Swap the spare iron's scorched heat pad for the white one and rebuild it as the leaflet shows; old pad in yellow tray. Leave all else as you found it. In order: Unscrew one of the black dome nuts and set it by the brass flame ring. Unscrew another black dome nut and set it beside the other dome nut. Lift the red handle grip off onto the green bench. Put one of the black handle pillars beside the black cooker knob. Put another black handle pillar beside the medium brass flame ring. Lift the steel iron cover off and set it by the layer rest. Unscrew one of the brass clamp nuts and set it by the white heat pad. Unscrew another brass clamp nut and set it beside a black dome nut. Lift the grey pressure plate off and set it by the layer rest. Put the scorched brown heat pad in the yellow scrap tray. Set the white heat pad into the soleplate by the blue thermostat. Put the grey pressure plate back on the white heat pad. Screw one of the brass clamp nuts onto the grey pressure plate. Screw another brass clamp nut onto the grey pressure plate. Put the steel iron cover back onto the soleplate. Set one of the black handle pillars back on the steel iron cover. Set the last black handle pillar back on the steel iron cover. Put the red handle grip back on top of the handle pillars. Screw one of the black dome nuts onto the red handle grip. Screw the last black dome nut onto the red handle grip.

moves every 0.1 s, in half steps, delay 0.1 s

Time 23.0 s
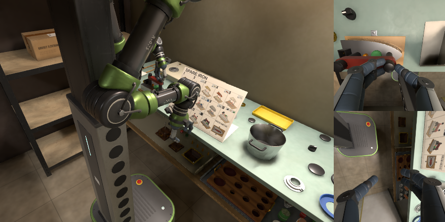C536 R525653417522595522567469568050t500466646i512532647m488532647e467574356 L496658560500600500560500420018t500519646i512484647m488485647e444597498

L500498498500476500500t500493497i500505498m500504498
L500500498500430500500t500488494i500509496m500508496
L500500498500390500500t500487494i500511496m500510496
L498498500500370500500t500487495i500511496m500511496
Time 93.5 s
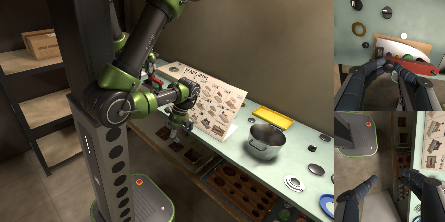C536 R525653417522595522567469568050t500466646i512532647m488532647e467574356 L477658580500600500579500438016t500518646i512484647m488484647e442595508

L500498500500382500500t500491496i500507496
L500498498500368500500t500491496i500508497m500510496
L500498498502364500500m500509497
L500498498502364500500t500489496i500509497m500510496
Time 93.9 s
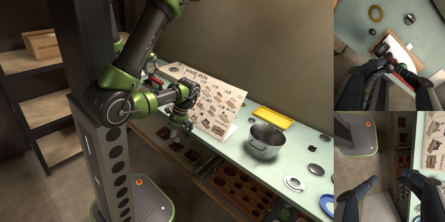C536 R525653417522595522567469568050t500466646i512532647m488532647e467574356 L477658580499600499600501508015t500518645i512485646m488485647e439597496

L500496500502366498500t500488496i500510497m500511496
L500496500502372498500t500487495
L500496500504400498500t500494498i500505498m500505498
L500496500504442500500t500501500i500499500m500499500
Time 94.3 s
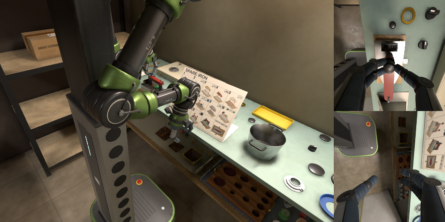C536 R525653417522595522567469568050t500466646i512532647m488532647e467574356 L477658580500600499567500574015t500518645i512486646m488486647e437598486

L500498498502502500500t500502500i500498500m500498500
L500498498500560500500t500503500i500497500m500497500
L500498498500604500500
L500500498500626500500
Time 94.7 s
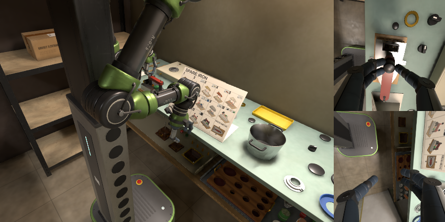C536 R525653417522595522566469568050t500466646i512532647m488532647e467574356 L477658580500600500581500558021t500521645i512483647m488483647e437598488

L502500500500634500500
L502498500500638498500
L502498500500640498500t500499500
L500498498498638498500i500499500m500498500
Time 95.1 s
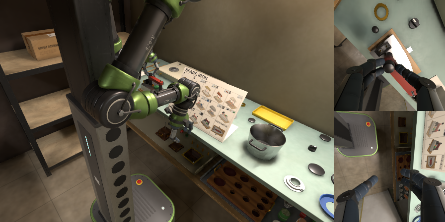C536 R525653417522595522567469568050t500466646i512532647m488532647e467574356 L477658580500600501598500481022t500521645i512482647m488482647e439597499

L500498498498616500500t500496501i500505500m500505500
L500498498498572500500
Lt500496501
Lt500498499i500502499m500502499
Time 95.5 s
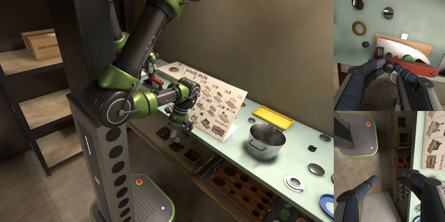C536 R525653417522595522567469568050t500466646i512532647m488532647e467574356 L477658580500600500575500434018t500519646i512484647m488484647e442594508

L500498498500480500500t500493497i500505498m500506498
L500498498500436500500t500488495i500509496m500510496
L500498498500394500500t500486494i500511495m500512495
L500498500500370500500t500491497i500508498m500508497
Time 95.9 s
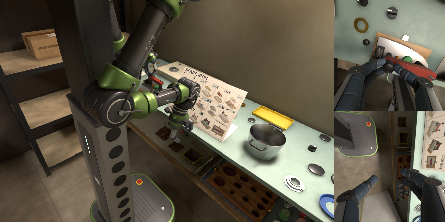C536 R525653417522595522567469568050t500466646i512532647m488532647e467574356 L477658580500600500591500460015t500517645i512485646m488485647e441596504

L500498500500364500500t500491496m500508497
L500496498502364500500t500490496i500508497m500509497
L498498498502366500500t500488495i500510496m500510496
L498498498502370500500t500487495
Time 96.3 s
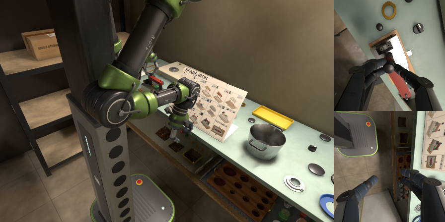C536 R525653417522595522567469568050t500466646i512532647m488532647e467574356 L477658580499600499592501539015t500517645i512486646m488485646e438598491

L500496500504386498500t500491497i500506498m500507498
L500496500504424498500t500498500i500501500m500501500
L500496498504476500500t500501500i500499500m500499500
L500498498500538500500t500503500i500498500m500498500
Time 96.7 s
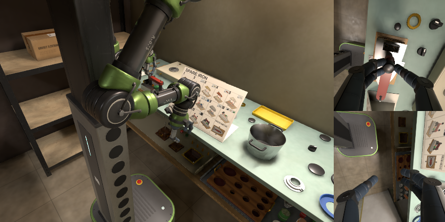C536 R525653417522595522566469568050t500466646i512532647m488532647e467574356 L477658580500600500561500579017t500518645i512485647m488484647e436598485

L500500498500588502500i500497500m500497500
L500500498500618500500t500502500m500497500
L502498498500632498500t500501500
L502498500500636498500
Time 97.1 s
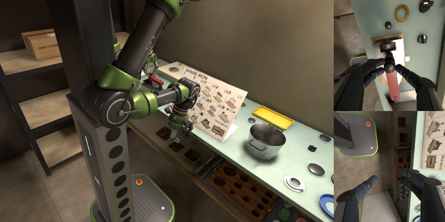C536 R525653417522595522567469568050t500466646i512532647m488532647e467574356 L477658580499600500595501530023t500521645i512482647m488481647e438598491

L500496500500638498500t500499500
L500498500500638498500
L500498498498632500500t500496500i500505500m500505500
L500498498498592500500t500495500i500506500
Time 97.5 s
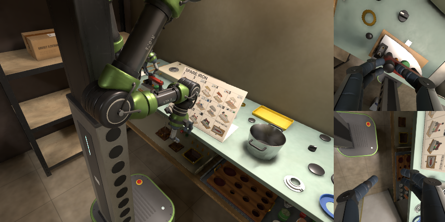C536 R525653417522595522567469568050t500466646i512532647m488532647e467574356 L477658580500600501591500459022t500521645i512482647m488481647e440596501

Li500503500m500506500
Lt500499500i500502499m500501499
L500498498500494500500t500495498i500506498m500505498
L500498498500454500500t500490495i500510496m500508496
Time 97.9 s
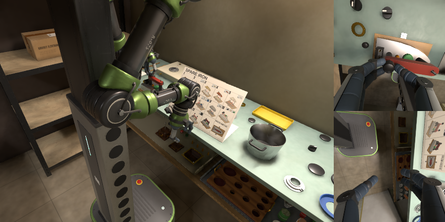C536 R525653417522595522567469568050t500466646i512532647m488532647e467574356 L477658580500600500576500435017t500518646i512484647m488484647e442594508

L500498500500410500500t500490496i500509497m500508497
L500498500500378500500i500509497m500509497
L500496500500366500500
L500498498502364500500
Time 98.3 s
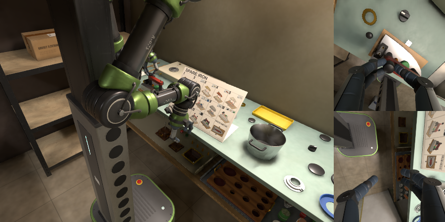C536 R525653417522595522567469568050t500466646i512532647m488532647e467574356 L477658580499600499600501491015t500517645i512485647m488485646e439597498

L500498500502364500500t500489496i500509497m500509497
L500498500502368500500t500487495i500511496m500510496
L500498500502374498500
L500496500504408498500
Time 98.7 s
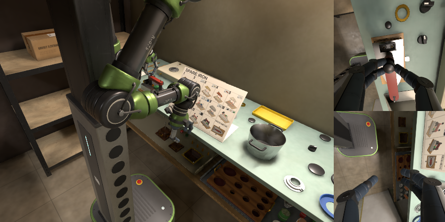C536 R525653417522595522567469568050t500466646i512532647m488532647e467574356 L477658580499600499576501565015t500517645i512485647m488485646e437598488

L500496500504450498500m500510496
Lt500487495
hold
hold
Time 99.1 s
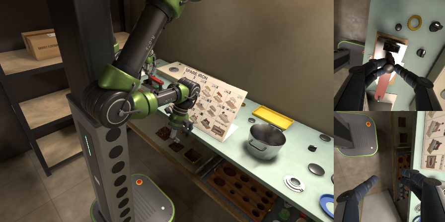C536 R525653417522595522567469568050t500466646i512532647m488532647e467574356 L477658580500600501560500580015t500517645i512485647m488485646e436598485

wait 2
Lt500492497i500507498m500506498
L500498498500506500500t500499500i500501500m500501500
L500498498500540500500t500501500i500499500m500499500
L500498498498580500500t500503500i500498500m500498500
L500498498498614500500i500497500m500497500
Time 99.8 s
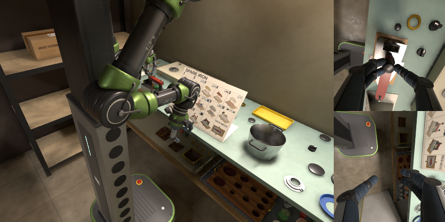C536 R525653417522595522567469568050t500466646i512532647m488532647e467574356 L477658580500600500569500572018t500519645i512484647m488484647e437598487

L500500498500630500500
L500500498500638498500t500501500
L500498498500638498500
L500498500500638498500t500499500i500498500m500499500
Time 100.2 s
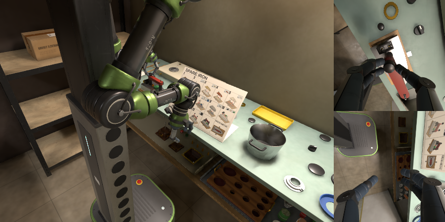C536 R525653417522595522567469568050t500466646i512532647m488532647e467574356 L477658580499600500600501503022t500521645i512481647m488482647e439597497

L500498500500634500500i500504499m500503500
L500498498498600500500t500496500i500507499m500505500
L500498498498556500500t500496500
L500498498498518500500i500501500m500502500
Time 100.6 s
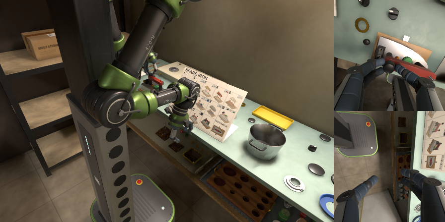C536 R525653417522595522567469568050t500466646i512532647m488532647e467574356 L477658580500600501578500437018t500519645i512484647m488484647e442595508

L500498498500500500500t500497499i500503499m500503499
L500498498500462500500t500493497i500507497m500507497
L500498498500418500500t500491496i500509496m500508496
L500498498500382500500t500491497i500509497m500509497
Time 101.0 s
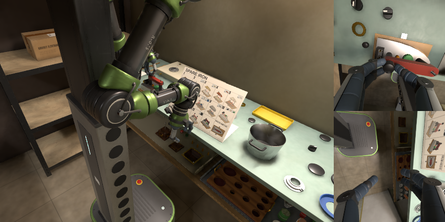C536 R525653417522595522567469568050t500466646i512532647m488532647e467574356 L477658580500600500582500443016t500518645i512485647m488485647e441595505

L500498498500366500500
L500498498502364500500t500490496i500509497m500509497
L500498498502364498500t500488496i500510497m500510497
L500498498502366498500t500487495i500511496m500511496
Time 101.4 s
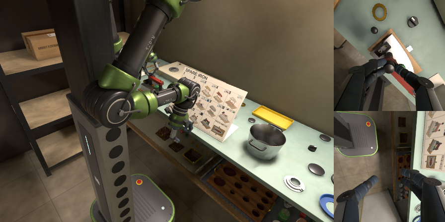C536 R525653417522595522567469568050t500466646i512532647m488532647e467574356 L477658580499600499598501517015t500518645i512486646m488485647e438598492

L500498498502370498500i500510496
L500496500502400500500t500494498i500505498m500505498
L502496500502442500500t500501500i500499500m500499500
L502498498502502500500t500502500i500498500m500498500
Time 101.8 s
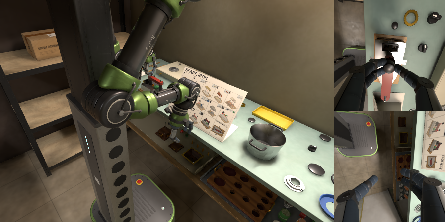C536 R525653417522595522567469568050t500466646i512532647m488532647e467574356 L477658580500600499564501577015t500518645i512486647m488485647e436598486

L500498498502560500500t500503500i500497500m500497500
L500498498502604500500
L500498498500626500500
L502500500500636500500
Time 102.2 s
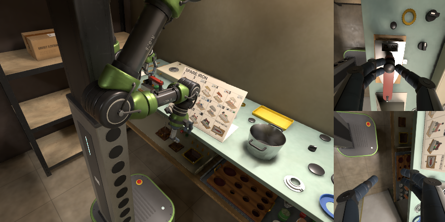C536 R525653417522595522567469568050t500466646i512532647m488532647e467574356 L477657580500600500586500550022t500521645i512483647m488482647e437598490

L500498500500638498500
L500498500500638498500t500498500
L500498498498638498500i500499500m500499500
L500498498498618500500t500497501i500505500m500505500
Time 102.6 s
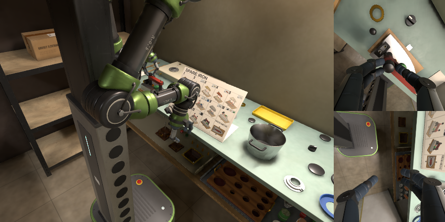C536 R525653417522595522567469568050t500466646i512532647m488532647e467574356 L477658580500600501596500471022t500521645i512482647m488482647e440596503

L500498498498574500500t500501501
hold
L500498498500506500500t500498499i500502499m500502499
L500498498500478500500t500492497i500506497m500505497
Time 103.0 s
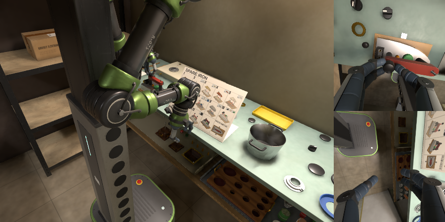C536 R525653417522595522567469568050t500466646i512532647m488532647e467574356 L477657580500600500575500434019t500520646i512484647m488484647e442594508

L500500498500434500500t500486495i500509496m500509496
L500498498500394500500t500486495i500511496m500511496
L500498498500370500500t500491497i500507497m500507497
L500498500500364500500m500507498
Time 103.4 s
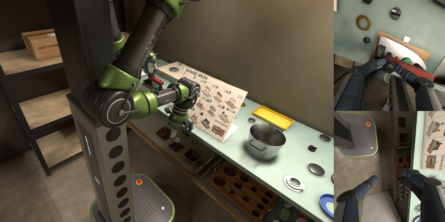C536 R525653417522595522567469568050t500466646i512532647m488532647e467574356 L477658580500600500595500469015t500517645i512485646m488485646e440596500

L500498500502364500500t500490496i500508497m500509497
L500498500502366500500t500489496i500510497m500510497
L500498500502370500500t500488495m500510496
L500498500502384498500t500492497i500507498m500507498
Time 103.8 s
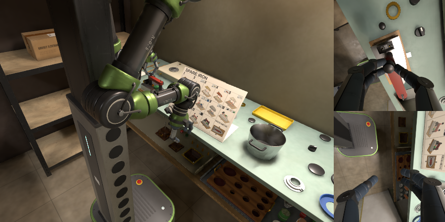C536 R525653417522595522567469568050t500466646i512532647m488532647e467574356 L477658580499600499588501548015t500517645i512485646m488485646e437598489

L500498500504424498500t500498499i500501499m500501499
L500498500504476500500t500501500i500499500m500499500
L500498498502540502500t500502500i500497500m500497500
L500500498500588502500t500502500
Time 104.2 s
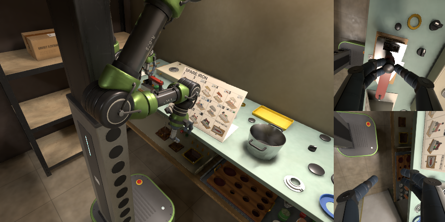C536 R525653417522595522567469568050t500466646i512532647m488532647e467574356 L477657580500600500563500578018t500519645i512484646m488484646e436598486

L500500498500618500500
L500500500500632498500
L502498500500636498500
L502498500500638498500
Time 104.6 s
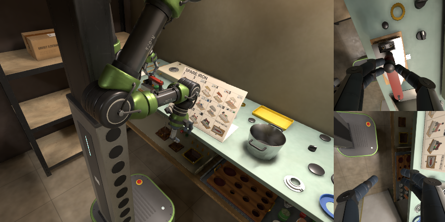C536 R525653417522595522567469568050t500466646i512532647m488532647e467574356 L477658580499600500598501520021t500520645i512482647m488482646e438597495

L500498500500638498500
L500498498498632500500t500498501i500504500m500504500
L500496498498592500500t500497501i500505500m500505500
Lt500502501
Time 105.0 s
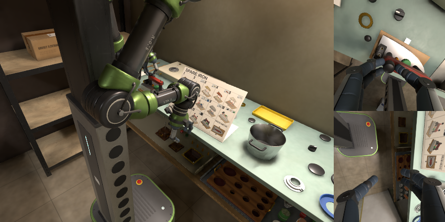C536 R525653417522595522567469568050t500466646i512532647m488532647e467574356 L477658580500600500582500443020t500520645i512482647m488483647e442595507

Lt500498499i500503499m500502499
L500498498500494500500t500493497i500507497m500505498
L500500498500452500500t500487495i500510496m500509496
L500500500500408500500t500488495i500511495m500510496
